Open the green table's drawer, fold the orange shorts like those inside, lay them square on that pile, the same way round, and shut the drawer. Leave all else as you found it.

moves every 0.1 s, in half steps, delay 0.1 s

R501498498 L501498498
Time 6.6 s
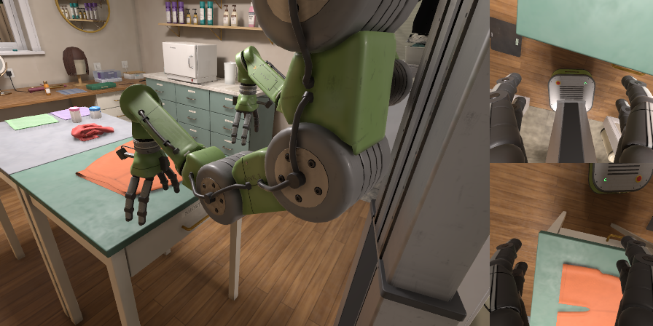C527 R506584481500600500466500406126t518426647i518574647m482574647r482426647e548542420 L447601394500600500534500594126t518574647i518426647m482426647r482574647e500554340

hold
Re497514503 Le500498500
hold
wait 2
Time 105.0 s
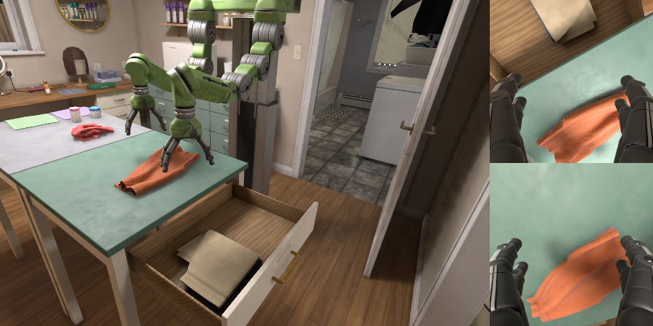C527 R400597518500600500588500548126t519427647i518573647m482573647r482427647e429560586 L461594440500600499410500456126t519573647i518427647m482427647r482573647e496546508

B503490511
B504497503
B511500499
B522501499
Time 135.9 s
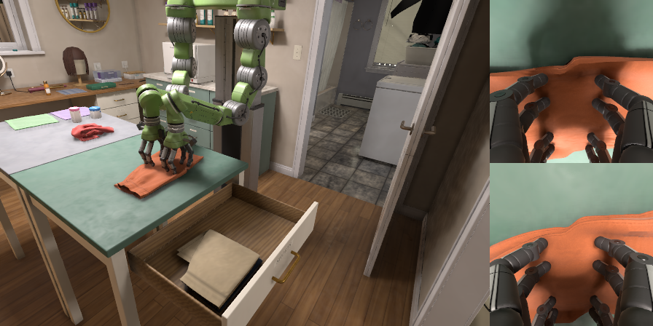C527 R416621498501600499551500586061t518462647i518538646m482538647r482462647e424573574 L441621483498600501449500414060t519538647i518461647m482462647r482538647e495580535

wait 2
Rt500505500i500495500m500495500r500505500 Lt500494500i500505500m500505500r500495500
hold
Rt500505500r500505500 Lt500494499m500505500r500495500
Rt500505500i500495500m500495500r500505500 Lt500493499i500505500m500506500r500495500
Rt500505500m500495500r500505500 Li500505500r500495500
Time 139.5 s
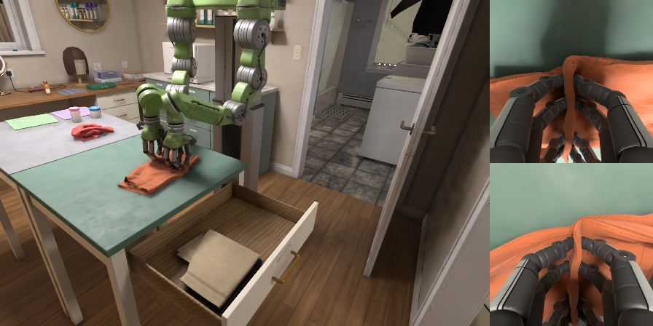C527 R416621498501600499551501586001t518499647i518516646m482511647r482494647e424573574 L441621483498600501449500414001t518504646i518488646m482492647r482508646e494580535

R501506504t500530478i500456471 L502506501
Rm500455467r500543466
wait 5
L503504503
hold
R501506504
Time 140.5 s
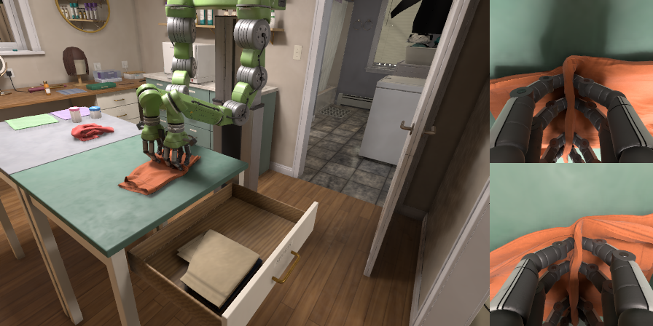C527 R416621498501600499551501586000t518499646i518516646m482510647r482494647e424573574 L441621483498600501449500414001t518504646i518488646m482492647r482508646e495580535

L502506501
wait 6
L503504503
hold
hold
L500506502
hold
hold
hold
hold
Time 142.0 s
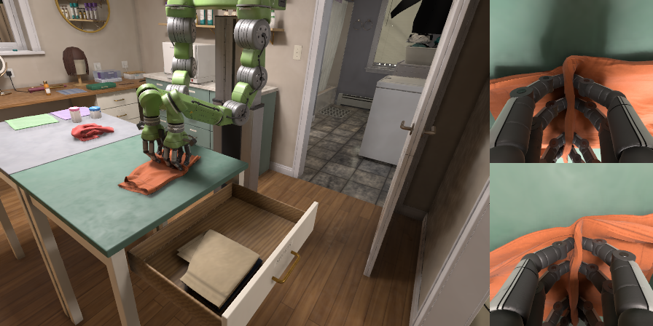C527 R416621498501600499551501586000t518499646i518516646m482510647r482494647e424573574 L441621483498600501449500414001t518504646i518488646m482492647r482508646e495580535

L503504503
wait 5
R501502504 L502500501
R501498504 L502496501
R501496504 L500494502
R501494504 L500492502
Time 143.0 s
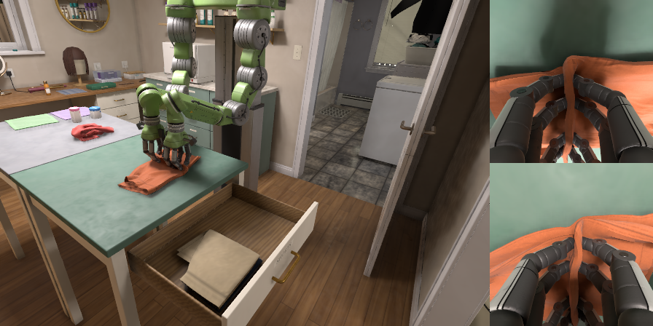C527 R416621498501600499551500586000t518499646i518516646m482510647r482494647e424573574 L441621483498600501449500414001t518504646i518488646m482492647r482508646e495580535

hold
hold
R500498502
hold
Rt500529479i500457472m500456468r500542467 Lt500472481i500541472m500543468r500458469
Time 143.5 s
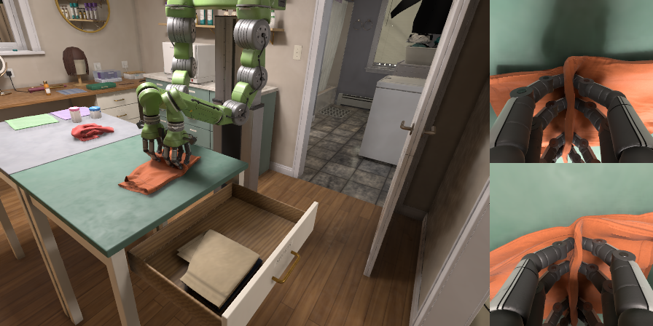C527 R416620498501600499551500586000t518499646i518516646m482510647r482494647e424572574 L441620483498600501449500414001t518504646i518488646m482492647r482508646e494580535

Rt500513489i500471484m500471482r500527482 Lt500487490i500527484m500527482r500473483
Rt500480501i500504499m500507499r500490499 Lt500518501i500493499m500491499r500509499
Rt500456501i500530501m500534500r500462500 L501498504t500540501i500467501m500464500r500536500
R500498500t500456501i500538501m500541500r500456500 Lt500540502i500460501m500458500r500543500
Rt500469499i500532501 L500498502t500530500
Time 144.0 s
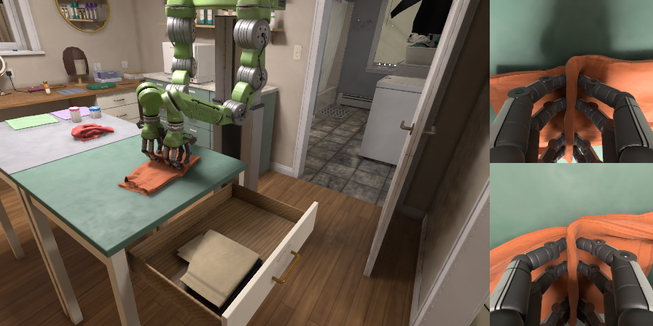C527 R416620498501600499551500586022t518481647i518519646m482517646r482485646e424572574 L441620483498600501449500414022t518520647i518482646m482484646r482516646e494580535

Rt500489499i500513499m500515499r500484499 Lt500511499i500486499m500485499r500515499
R500498502r500496500
Rm500499500r500501500 L500498502
R500498502m500499500r500501500 L500496502m500501500
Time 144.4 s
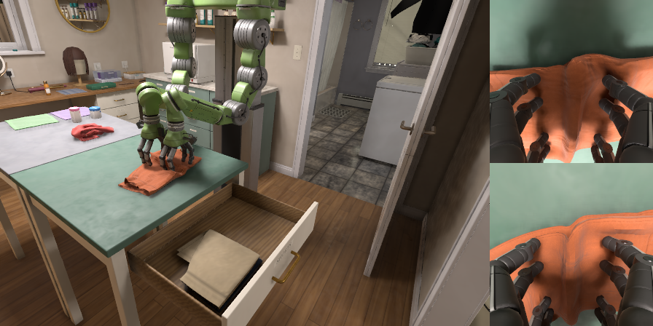C527 R416620498501600499551500586081t518452647i518548647m482549647r482451647e424572574 L441620483498600501449500414080t518548647i518452646m482451647r482549646e494580535

R500496502 Lr500499500
hold
R500496502 L500496502
hold
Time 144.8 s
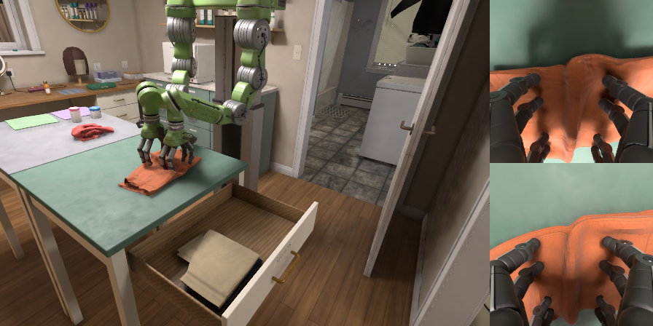C527 R416619498501600499551500586081t518452647i518548646m482548647r482452647e424572574 L441619483498600501449500414080t518548646i518451646m482452647r482548646e494580535

R500496502 L500496502
R500496502 Li500501500
R500496502 L500496502
R500496502 L500496502
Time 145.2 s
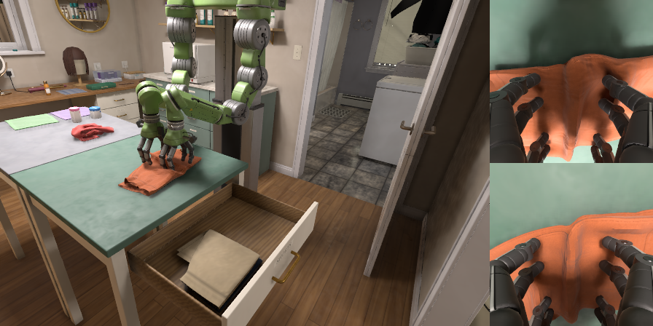C527 R416619498501600499551500586081t518452647i518548646m482548647r482452647e424572574 L441619483498600501449500414080t518548646i518452646m482452647r482548646e494579535

R500494500 L500496502
R500492500 L502494501
R499492502 L504492499
R497490505 L504490499
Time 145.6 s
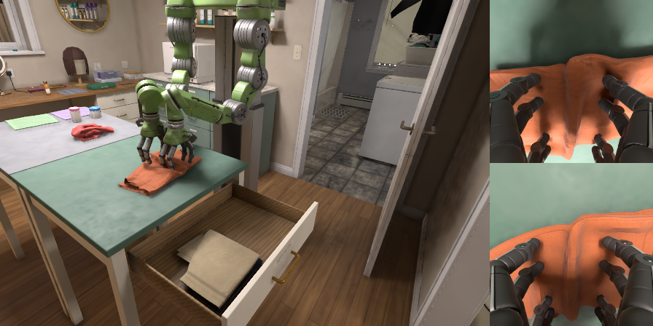C527 R416617498501600499551500586081t518452647i518548646m482548647r482452647e424571573 L441618483498600501449500414080t518548646i518452646m482452647r482548646e494579535

R497488505 L506486499
R495484505 L508484498
R493482506500500498500 L510482498
R491482506 L512480497
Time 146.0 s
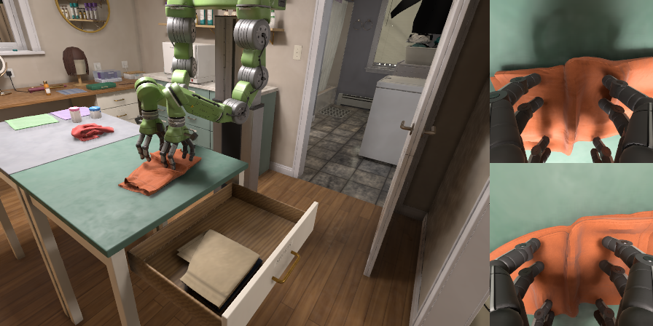C527 R415615498501600499551500586081t518452647i518548646m482548647r482452647e423571573 L442615483498600501449500414080t518548646i518452646m482452647r482548646e494578534

R491480506 L512478497
R492478508e498496499 L514478497e504480499
R489476507500500498500 L514478497
R489476507 L514476497500500502500
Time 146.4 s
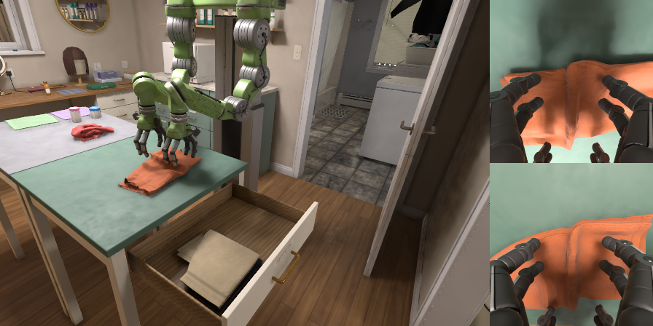C527 R413610499502600499551500586081t518452647i518548646m482548647r482452647e423570574 L445611481498600501449500414080t518548646i518452646m482452647r482548646e495575534

R490480509 L513478495
R493486506 L510486498
L502494501
hold
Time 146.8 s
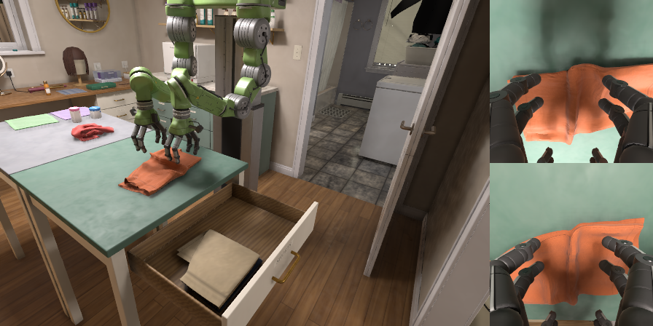C527 R411607500503600499551500586081t518452647i518548646m482548647r482452647e422568574 L447607480497600502449500414080t518548646i518452646m482452647r482548646e496572534

hold
R512498507t500502500i500497500m500497500r500503500 L490498486t500498500i500503500m500503500r500497500
R524498515t500504500i500495500m500495500r500505500 L480498470498500499500t500495500i500505500m500505500r500494500
R527500518t500504500i500495500 L475500465i500505500m500505500
R527500518t500503500i500495500m500495500r500505500 L475500465496500501500t500496500i500505500m500505500r500494500
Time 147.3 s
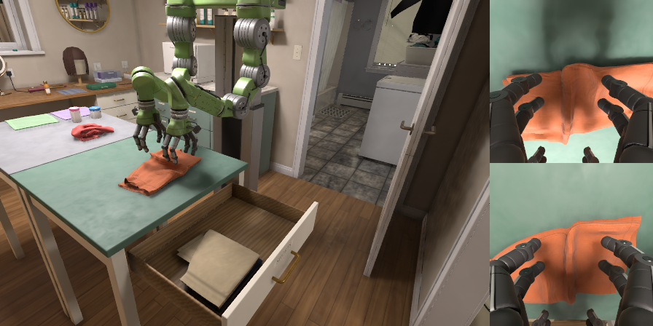C527 R413607502503600499551500586077t518453647i518546646m482546647r482454647e423568575 L445607477498600501449500414076t518546646i518454646m482454647r482546646e493572531

R525500516500502502500t500503500i500495500m500495500r500505500 L477498467t500496500i500505500m500505500r500495500
R525500516t500504500i500495500m500495500r500505500 L478498468t500495500i500505500m500505500r500495500
R525500516t500504500i500495500m500495500r500505500 L478498470496500501500t500495500i500505500m500505500r500495500
R524500515t500505500i500495500m500495500r500505500 L478498470t500495500i500505500m500505500r500495500
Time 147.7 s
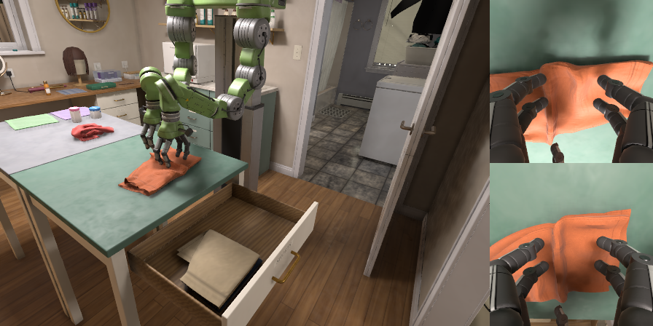C527 R419607505502600499552500586067t518458647i518540646m482540647r482459647e425569579 L440607469498600500449499414064t518541646i518460646m482460647r482539646e488571525

R522500515t500505500i500495500m500495500r500505500 L481500472496500501500t500495500i500505500m500505500r500495500
R522500513t500505500i500495500m500495500r500505500 L481500474t500495500i500505500m500505500r500495500
R522500513t500505500i500495500m500495500r500505500 L481500474t500495500i500505500m500505500r500495500
R520500514500500502500t500505500i500495500m500495500r500505500 L482500476496500501500t500495500i500505500m500505500r500495500
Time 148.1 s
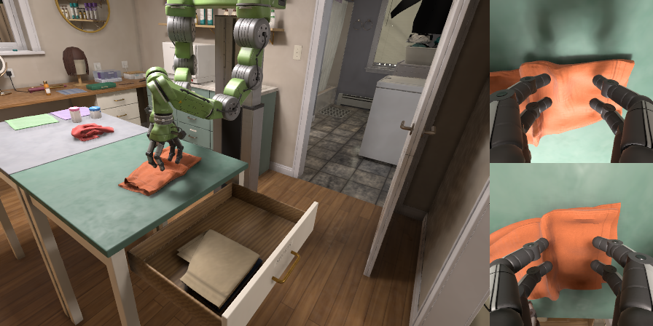C527 R423607508502600499552500586056t518464647i518535647m482535647r482465647e426570581 L435608463497600498449497414053t518534646i518465646m482465647r482534646e484570520

R520500514t500505500i500495500m500495500r500505500 L483498475t500495500i500505500m500505500r500495500
R519502512t500505500i500495500m500495500r500505500 L484500479t500495500i500505500m500505500r500495500
R517502510t500505500i500495500m500495500r500505500 L487500481498500500500t500495500i500505500m500505500r500495500
R515500511t500505500i500495500m500495500r500505500 L487500481t500495500i500505500m500505500r500496500
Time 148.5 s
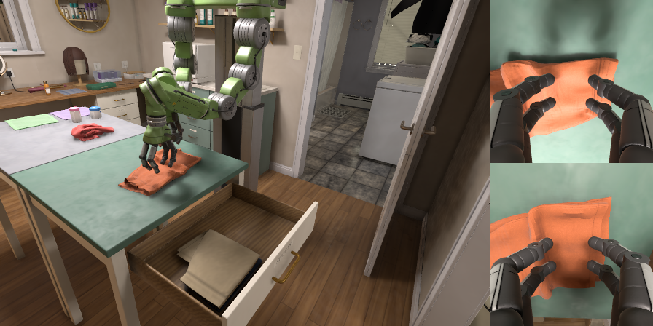C527 R428608510501600499552501586044t518470647i518529647m482529647r482470647e427571584 L431608457497600497449496414041t518528646i518471646m482471647r482528646e481568516

R515500511t500505500i500495500m500495500r500505500 L487500481498500500500t500495500i500505500m500505500r500496500
R515502511t500505500i500495500m500495500r500505500 L487500483t500495500i500505500m500505500r500496500
R515502509t500505500i500495500m500495500r500505500 L490500486498500500500t500495500i500505500m500505500r500496500
R512502507t500505500i500495500m500495500r500505500 L491500488t500495500i500505500m500505500r500496500
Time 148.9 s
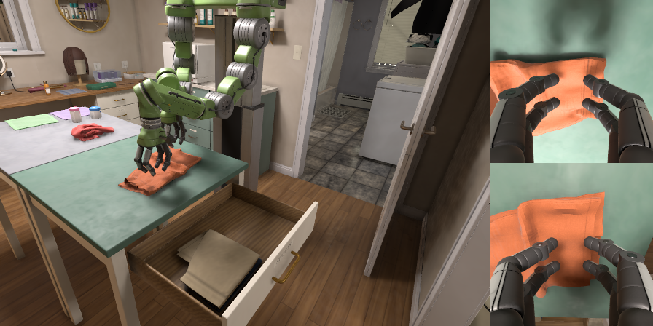C527 R431608512501600499552501586032t518476647i518524647m482523647r482476647e428571585 L428609453497600496449495414029t518522646i518477646m482476647r482524646e478566512

R510502508502500501500t500505500i500495500m500495500r500505500 L491502490t500495500i500505500m500505500r500496500
R510502508t500505500i500495500m500495500r500505500 L491502490498500500500t500495500i500505500m500505500r500496500
R510502506500500500500t500505500i500495500m500495500r500505500 L494500491t500495500i500505500m500505500r500496500
R507502504t500505500i500495500m500495500r500505500 L496502493t500495500i500505500m500505500r500496500
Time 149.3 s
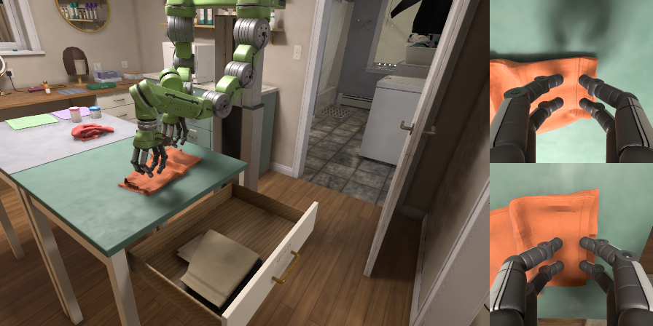C527 R433609513500600500552500586020t518482647i518518647m482518647r482482647e428571586 L426609450497600495449494414017t518516646i518482646m482482647r482519646e476565510

R505502505t500505500i500495500m500495500r500505500 L497500495t500495500i500505500m500505500r500496500
R505502503t500505500i500495500m500495500r500505500 L497502497t500495500i500505500m500505500r500496500
R505506503t500505500i500495500m500494500r500505500 L498504500t500495500i500505500m500505500r500496500
R505508503t500505500i500495500m500494500r500505500 L500506500t500495500i500505500m500505500r500496500
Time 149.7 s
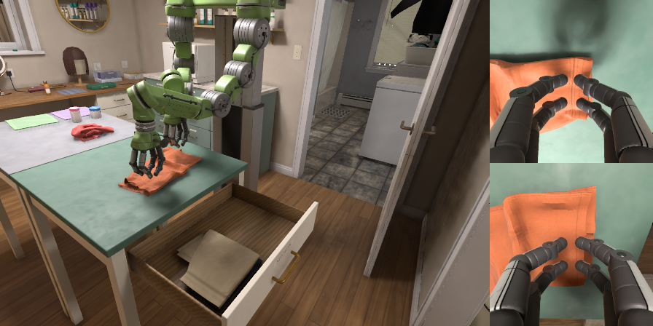C527 R434610514500600500552500586008t518488647i518512647m482512647r482487647e428572587 L425610448497600495449494414005t518510646i518488647m482488647r482514646e475564509

R503510503t500505500i500495500m500494500r500506500 L500510500t500496500i500505500m500505500r500496500
R502514501t500505500i500495500m500495500r500506500 L500514500i500505500m500505500r500496500
R502520501t500505498i500493497m500493497r500507497 L498516500m500504500r500496500
R503522503t500515493i500479489m500478489r500521489 L500520500r500496500
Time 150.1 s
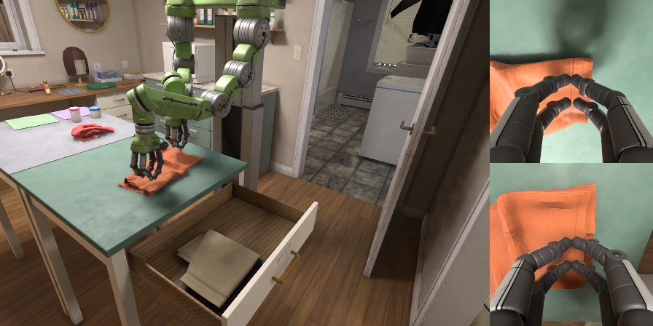C527 R435612514500600500552500585000t518494647i518508647m482507647r482493647e429573587 L425612448497600495449494414000t518506647i518492647m482493647r482510646e475565509

R503522503t500509496i500487494m500486494r500513494 L500522500r500495500
R502524501t500504499i500494498m500493498r500506498 L500522502t500497499i500505498m500504498r500497499
R502524501m500494498r500505498 L500522502t500495498i500508497m500507497r500495498
R500522502t500504498r500506497 L500522502r500495497
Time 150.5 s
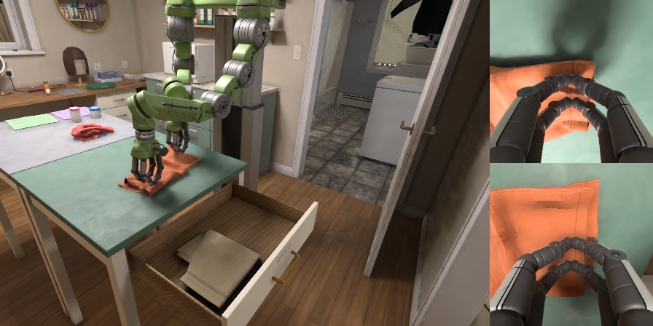C527 R435617514500600500552500586000t518495647i518507647m482505647r482494647e429576588 L425617447497600495449494414000t518506647i518493648m482494647r482508647e475566509

R500514502t500515492i500478488m500478487r500522488 L500514502t500484492i500523488m500522488r500480489
Rt500526483i500464475m500464474r500536475 Lt500474484i500536475m500535475r500466477
Rt500531478i500457466m500458465r500543466 Lt500469478i500543465m500541466r500460468e502492501
Rt500530479i500458467r500542467 Lr500460469
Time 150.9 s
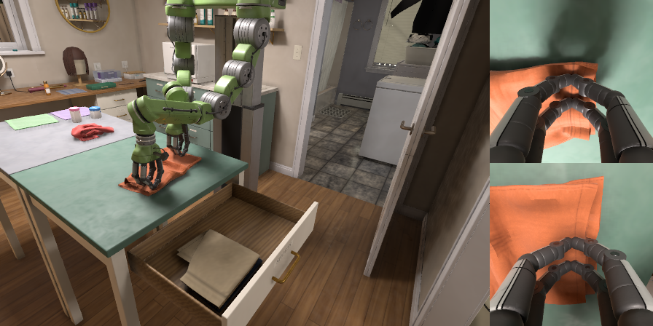C527 R435621514500600500552500586000t518496646i518506646m482504647r482494646e429577588 L424620447497600495449494414000t518504647i518494647m482497646r482507646e476566510

Rm500459466
Lm500540468
R500502502 Li500543466
L500500502
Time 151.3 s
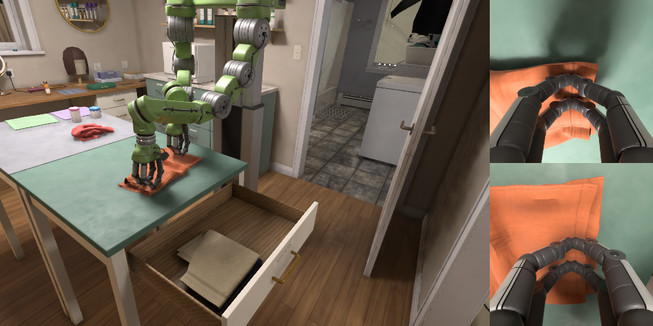C527 R435621514500600500552500586000t518497646i518506646m482504646r482495646e429577589 L424620447497600495449494414000t518503646i518494647m482497646r482506645e476566510

R500502502 L500502502
R500502502
hold
Rm500459467 L500500502
R500502502 L500502502
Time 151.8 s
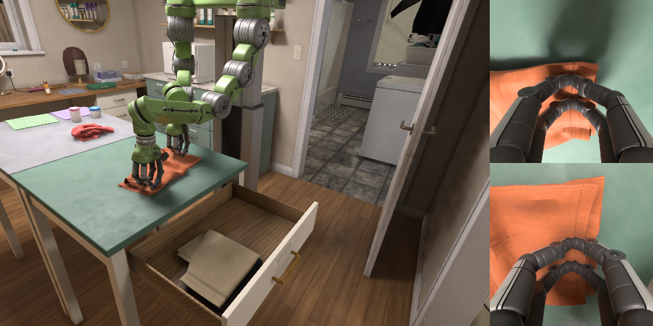C527 R435621514500600500552500586000t518497646i518506646m482504646r482495646e428577589 L424621447497600495449494414000t518503646i518494647m482497646r482506645e476566510

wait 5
L500502502
hold
R503502503 L500500500
R503502505 L497500497
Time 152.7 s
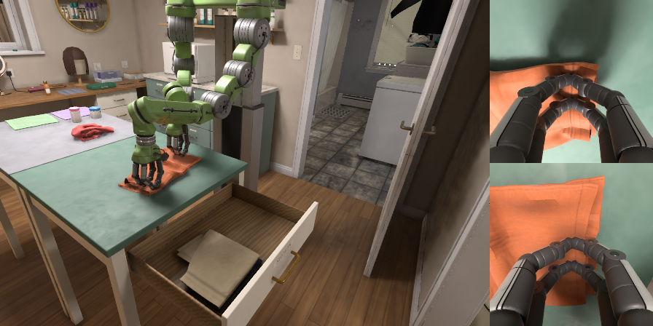C527 R436621514500600500552500586000t518497646i518506646m482504646r482495646e429577589 L424621447497600495449494414000t518503646i518494647m482497646r482506645e476566510

L497502495
R501500506 L497500495
R502502508 L497500495
R504504507 L495502495
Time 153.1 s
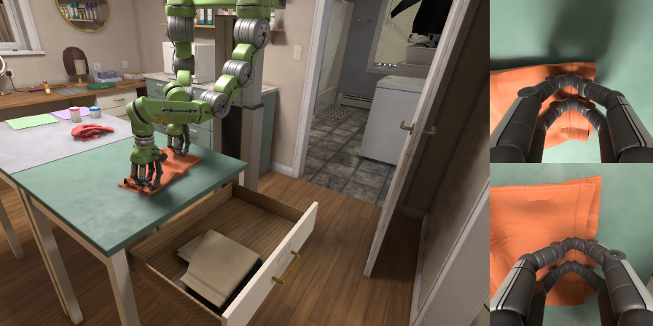C527 R436621515500600500552500586000t518497646i518506646m482504646r482495646e429577589 L424621446497600495449494414000t518503646i518494647m482497646r482506645e475565509

R503502505 L495500495
R503502505 L495500497r500461470
R503502505 L497500495
R502502508 L497500495
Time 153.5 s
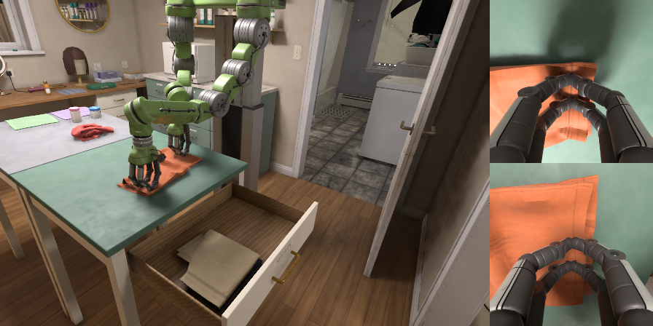C527 R437622515500600499552500586000t518497646i518506646m482504646r482495646e429578590 L422621445497600495449494414000t518503646i518494647m482497646r482506645e474563507

R502502508 L497500495
L495500495
R503502505 L495500495
R504502507 L495502495
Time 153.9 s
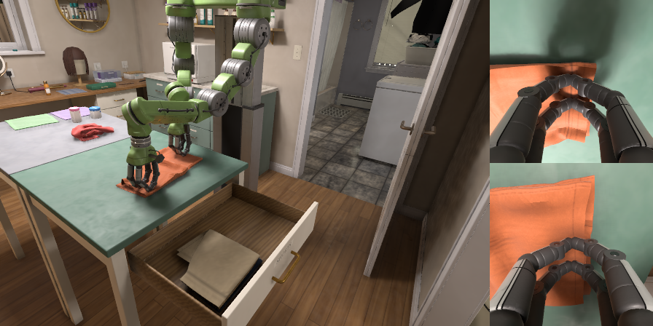C527 R437621516500600499552501586000t518497646i518506646m482504646r482495646e429578591 L422621444497600495449494414000t518503646i518494647m482497646r482506645e473563506

R502502508 L497502495
R502502508 L497500497
R504502507 L497500495
R504504507 L495502495
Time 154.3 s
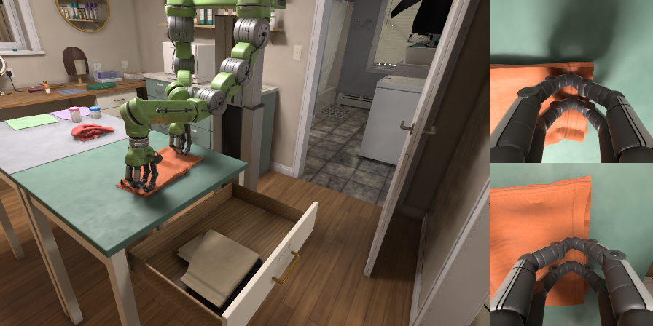C527 R437621517500600499552500586000t518497646i518506646m482504646r482495646e429578592 L421621443497600495449494414000t518503646i518494647m482497646r482506645e472561505

L495502495
R501502506 L497500495
R501502506 L497500497
hold
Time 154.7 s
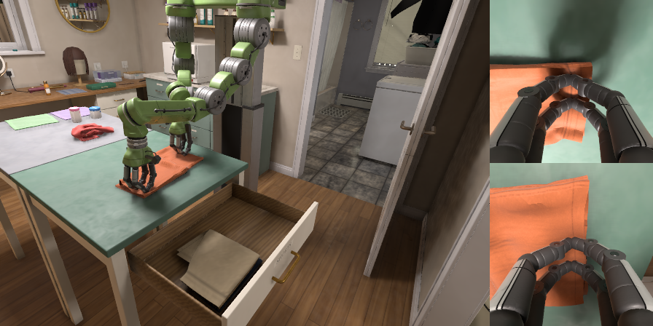C527 R438622518500600499552500586000t518497646i518506646m482504646r482495646e429578592 L420621442497600495449494414000t518503646i518494647m482497646r482506645e471560504

hold
hold
R501494504 L500494502
R501486504 L500486502
R500478502 L500478502
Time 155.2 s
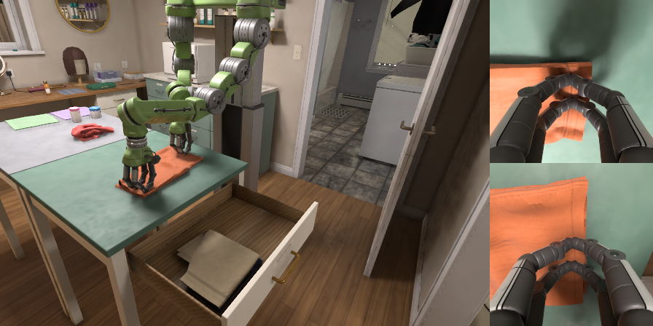C527 R438621518500600500552500586000t518497646i518506646m482504646r482495646e429578592 L420620442497600495449494414000t518503646i518494647m482497646r482506645e471560504

R502476501 L500472500
R502482501 L500480502
hold
hold
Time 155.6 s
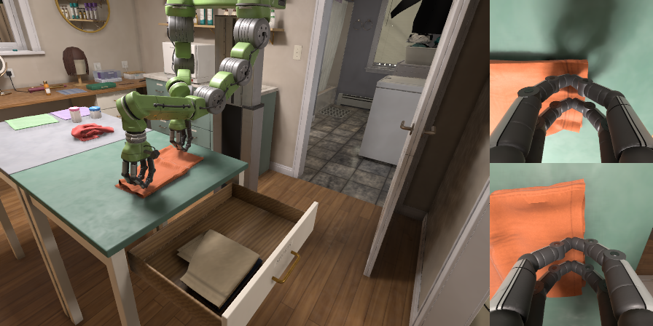C527 R438617518500600499552500586000t518497646i518506646m482504646r482495646e429576592 L419616441497600495449494414000t518503646i518494647m482497646r482506645e471559504

hold
R497486497t500528480i500459468r500540468 L506484507t500472480i500542467m500539469r500461471
R494474493t500515489i500473481m500474481r500527481 L509472512t500485489i500528480m500525482r500475483
R492472492t500488499i500505497m500506497r500495497 L510472516t500513499i500495497m500492498r500506498
R492480492t501472501i500530500m500531500r500469500 L513480517t500529501i500469500m500467501r500530501
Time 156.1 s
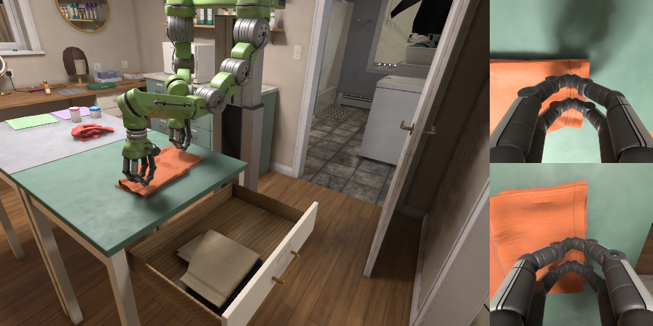C527 R437614517500600500552500586000t518496646i518506646m482504646r482495646e429575590 L420614442497600495449494414000t518504646i518495647m482497646r482506645e472560505

R491488490t500467501i500534502m500534501r500466501 L513488519t500533501i500465502m500464502r500533502
R489496488498498500500t500475501r500472502e498490490 L514496521m500471502
R489498488t500489500 L514498523t500511500r500513500
R487498489m500505500 L514498523502500500500r500504500
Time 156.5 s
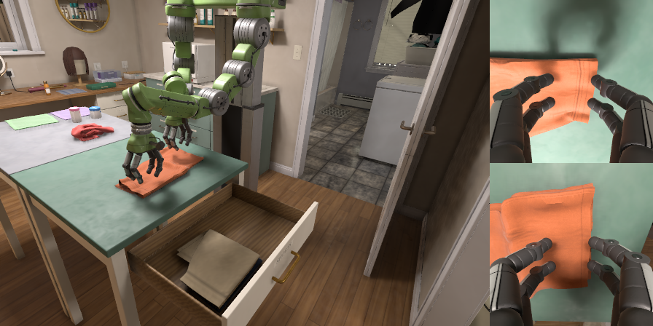C527 R435612514500600499551500586057t518463646i518536647m482536646r482464646e428572588 L423611447497600495449494414058t518538646i518463647m482464647r482537647e475562509

R487500489498500499500i500501500m500501500r500499500 L515500527502498501500i500499500m500499500
R485500489 L515500527502498501500
R483500490500498498500 L517502529t500499500i500501500m500501500r500499500
R483500490500498498500 L518500531502500501500
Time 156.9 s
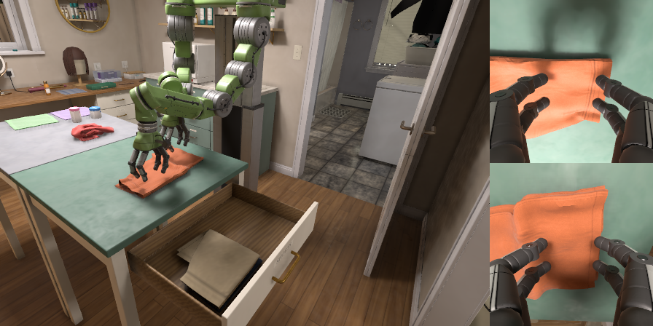C527 R432612512501600498551501586061t518462646i518538647m482538646r482462646e428572586 L426611451496600496450494414062t518539646i518461647m482461647r482539647e477565512

R481500488498498499500 L518500532504498501500
R481500488497498497500 L518500532504498501500
R479500489497498497500 L519500534504498501500
R479502489497498497500 L519502536504498501500
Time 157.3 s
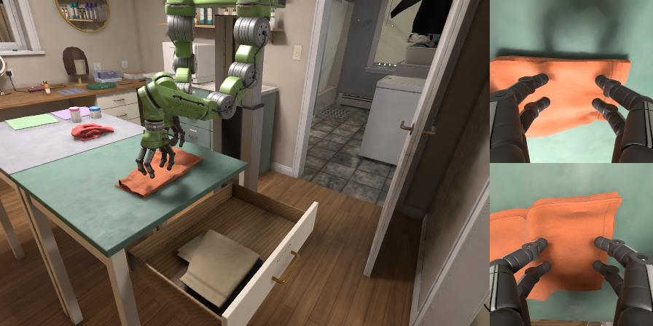C527 R428612509503600498550500587061t518462646i518538647m482538646r482462646e427572584 L430611458495600498451496413061t518538646i518462647m482462647r482538647e481568516

R477502489497498497500 L520502538504498501500
R476500487497496497500 L522504540505498503500
R474502486497496497500 L523504542505498503500
R474504488497498497500 L523504544505496503500
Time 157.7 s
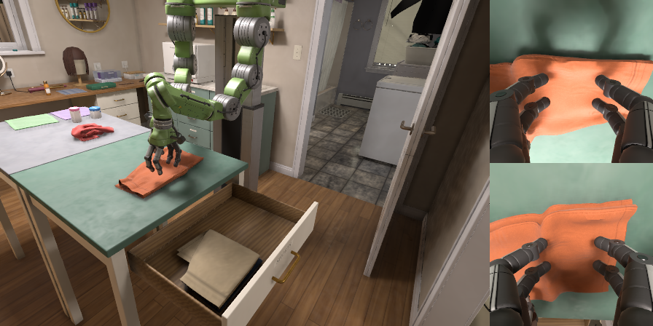C527 R423612506506600496548501588061t518462646i518538647m482538646r482462646e425572582 L434612466494600501452497412061t518538646i518462647m482462647r482538647e486571522

R472502488497498495500 L524504546505496503500
R470502487497496495500 L526506547507496502500
R469504485497496495500 L526508547507498502500
R472506486497496495500 L524508546505498503500
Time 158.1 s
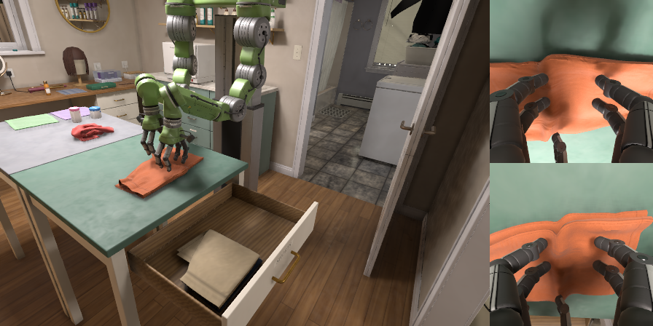C527 R417613503510599494546500589061t518462646i518538647m482538646r482462646e423572579 L439613475491600504455499411061t518538646i518462647m482462647r482538647e492574529

R482502492 L516504529
L505500513
L501498504502500500500
hold
